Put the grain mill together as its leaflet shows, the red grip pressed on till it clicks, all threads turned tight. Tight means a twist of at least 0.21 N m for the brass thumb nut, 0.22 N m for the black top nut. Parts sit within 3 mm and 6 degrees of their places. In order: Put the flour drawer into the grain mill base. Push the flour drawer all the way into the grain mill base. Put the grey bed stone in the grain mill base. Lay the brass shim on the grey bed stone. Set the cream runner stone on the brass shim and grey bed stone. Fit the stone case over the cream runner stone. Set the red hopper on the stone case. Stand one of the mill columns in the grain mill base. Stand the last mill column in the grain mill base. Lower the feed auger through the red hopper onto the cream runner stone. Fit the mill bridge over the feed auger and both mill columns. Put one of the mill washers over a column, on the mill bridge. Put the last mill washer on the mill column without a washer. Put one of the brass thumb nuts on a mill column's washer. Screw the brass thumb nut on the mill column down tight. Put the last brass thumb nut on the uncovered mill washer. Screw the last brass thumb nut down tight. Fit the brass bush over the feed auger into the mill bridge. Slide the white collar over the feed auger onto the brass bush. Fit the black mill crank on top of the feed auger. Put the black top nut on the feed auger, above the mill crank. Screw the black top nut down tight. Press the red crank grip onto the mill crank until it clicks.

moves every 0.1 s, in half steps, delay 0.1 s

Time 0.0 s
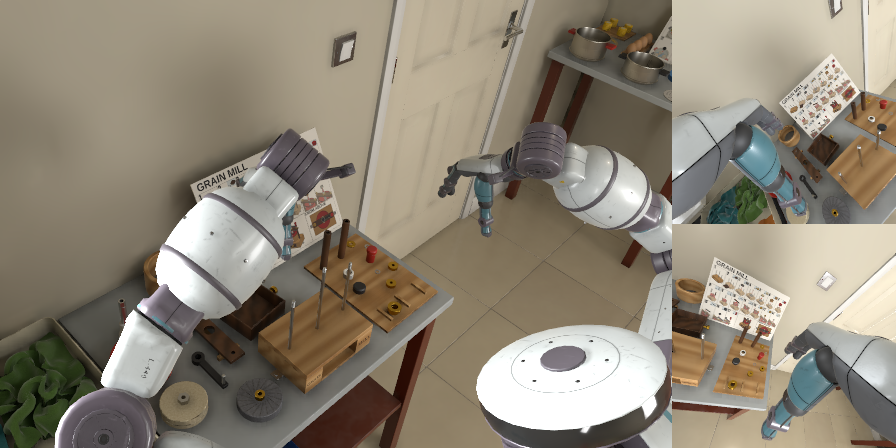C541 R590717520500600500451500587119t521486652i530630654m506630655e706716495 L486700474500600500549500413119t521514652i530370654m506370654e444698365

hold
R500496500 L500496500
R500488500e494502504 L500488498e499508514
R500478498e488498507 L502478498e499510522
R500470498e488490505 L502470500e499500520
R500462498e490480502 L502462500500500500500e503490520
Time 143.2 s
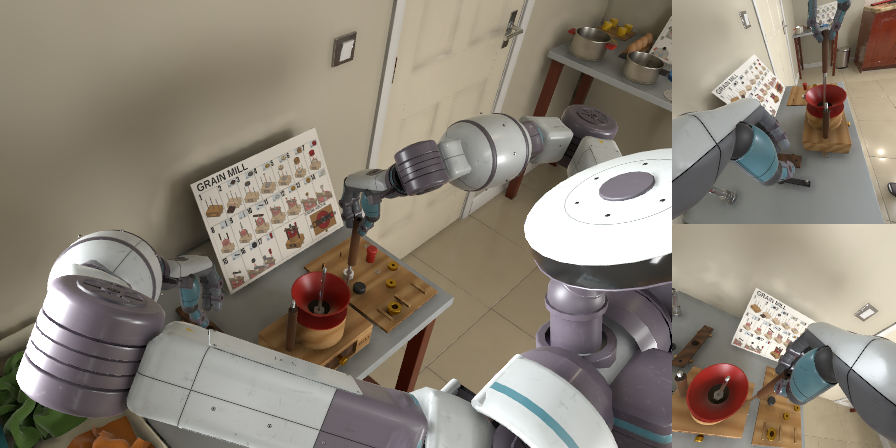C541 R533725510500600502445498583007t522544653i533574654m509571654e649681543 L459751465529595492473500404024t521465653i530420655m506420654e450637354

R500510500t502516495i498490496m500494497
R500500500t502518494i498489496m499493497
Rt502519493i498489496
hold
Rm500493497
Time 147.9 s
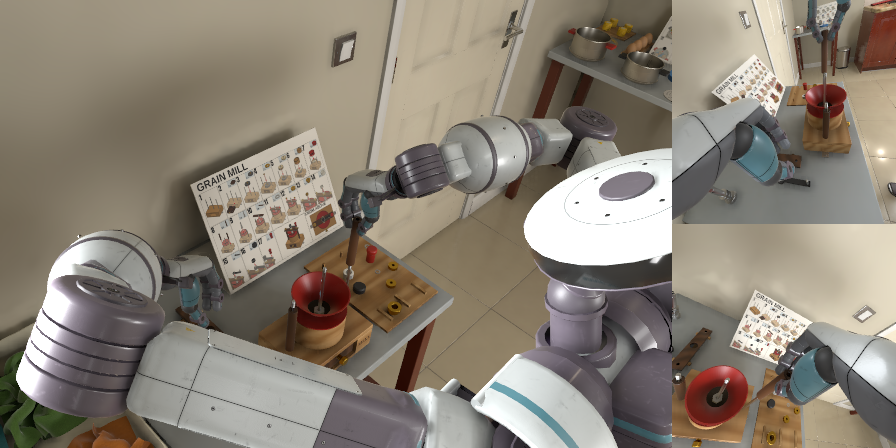C541 R533725510498600504445495583008t522544653i533573654m509571654e649682543 L459751465529595492473500404024t521465653i530420655m506420654e450637354

R500500500t502518494i498489496m500493497
Rt503519494i498488496
Rm499493497
hold
hold
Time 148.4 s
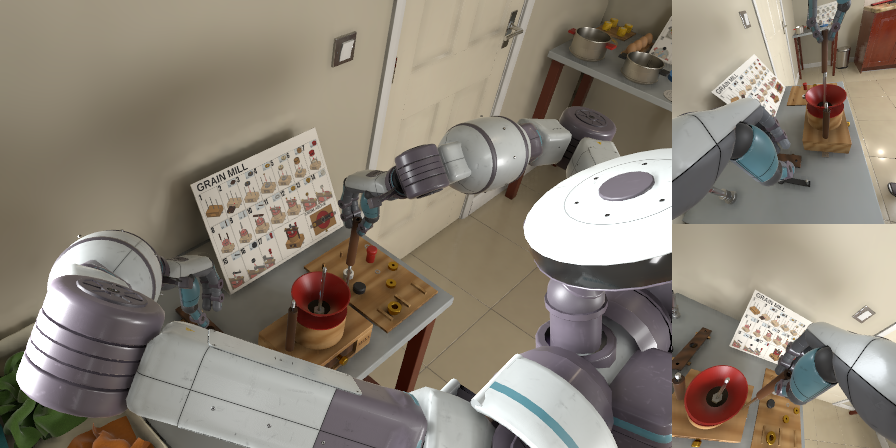C541 R533725510498600505445495583007t522544653i534573654m509571654e649682543 L459751465529595492473500404024t521465653i530420655m506420654e450637354

hold
R500498502t502516495i498489496
R500496502t502512496i498491497m500495498
hold
Rt502513496
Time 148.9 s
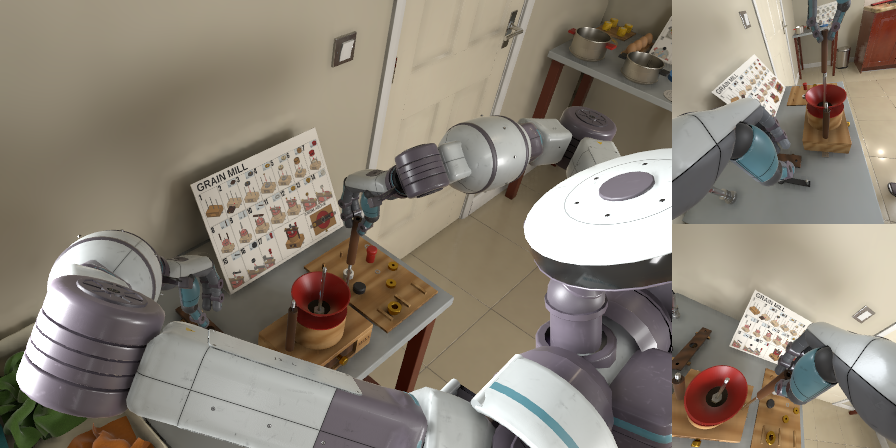C541 R533724510498600504445495583007t522544653i534573654m509571654e649682543 L459751465529595492473500404024t521465653i530420655m506420654e450637354

Rm500496499
hold
hold
hold
hold
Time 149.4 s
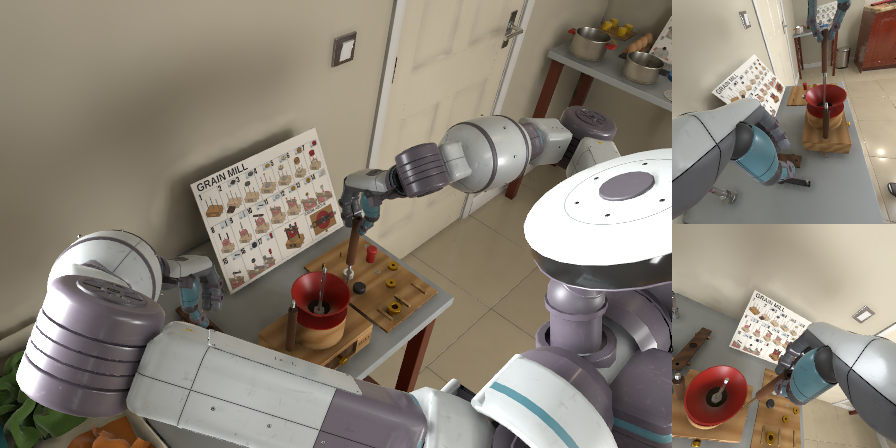C541 R533724510498600505445495583008t522544653i534573654m509571655e649681543 L459751465529595492473500404024t521465653i530420655m506420654e450637354

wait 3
R500502500502500500500
hold
R500504500502500498500
R500504500
R500506500
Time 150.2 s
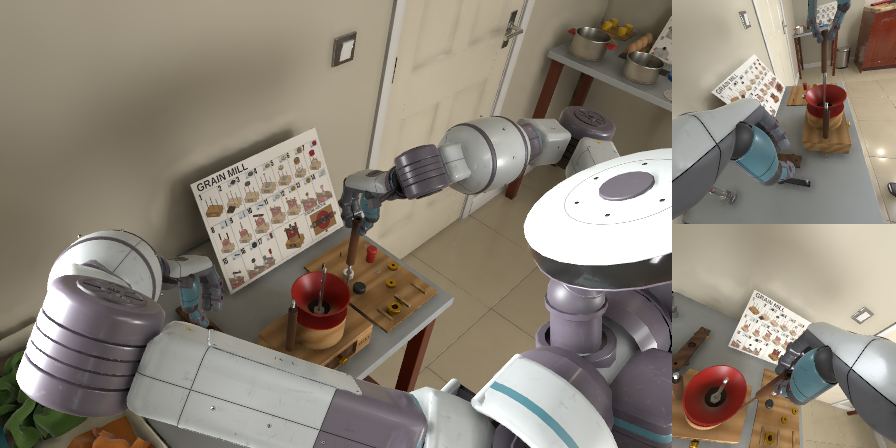C541 R533725510499600506445495583008t522544653i534573654m509571655e648682543 L459751465529595492473500404024t521465653i530420655m506420654e450637354

R500508500
R500508500
R500508500
R500506500
hold
